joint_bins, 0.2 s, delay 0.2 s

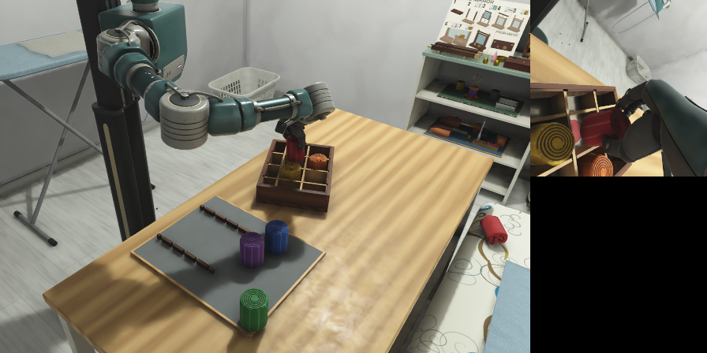R joints 81 40 -86 87 128 -77 -107, 504 -36 122, 14 31 -94, -79 61 8, 35, tips 17 21 125, 22 71 126, 4 70 125, -10 40 66, -21 39 59. Torso joints 637. Base. Camera 688 -1043 689, -21 80 -56, 96 28 4

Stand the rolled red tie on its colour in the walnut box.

122 127 128 126 125 131 124 84 128 128 128 128 128 128 128 128 128 128 128 128 128 128 128 128 128 128 128
